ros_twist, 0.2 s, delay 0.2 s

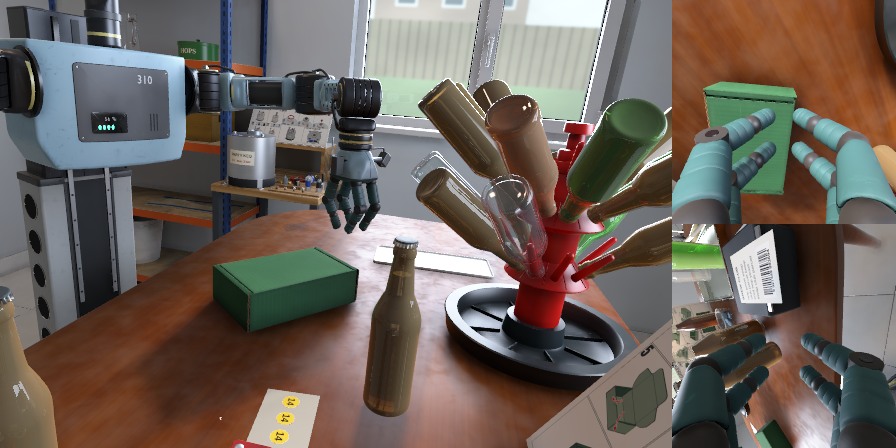R 417 -599 871, 69 22 -69, -68 -11 -72, 31, tips 19 -24 131, 19 24 131, -19 24 131, -19 -24 131. L 570 151 907, 3 0 -100, 97 -22 3, 15, tips 19 16 131, 19 -16 131, -19 -16 131, -19 16 131. Base. Camera 983 -517 1136, -53 80 -29, 82 57 7

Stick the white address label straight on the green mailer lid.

right_twist: {linear: {x: 0.115, y: -0.141, z: -0.084}, angular: {x: -0.11, y: -0.43, z: 0.10}}
right_gripper: {position: 0.031}
right_thumb: {thumb_x: 0.000, thumb_y: 0.000, thumb_z: 0.000}
right_index: {index_x: 0.000, index_y: 0.000, index_z: 0.000}
right_middle: {middle_x: 0.000, middle_y: 0.000, middle_z: 0.000}
right_ring: {ring_x: 0.000, ring_y: 0.000, ring_z: 0.000}
left_twist: {linear: {x: 0.000, y: 0.000, z: 0.000}, angular: {x: 0.00, y: 0.00, z: 0.00}}
left_gripper: {position: 0.016}
left_thumb: {thumb_x: 0.000, thumb_y: 0.000, thumb_z: 0.000}
left_index: {index_x: 0.000, index_y: 0.000, index_z: 0.000}
left_middle: {middle_x: 0.000, middle_y: 0.000, middle_z: 0.000}
left_ring: {ring_x: 0.000, ring_y: 0.000, ring_z: 0.000}
cmd_vel: {linear: {x: 0.000, y: 0.000}, angular: {z: 0.00}}
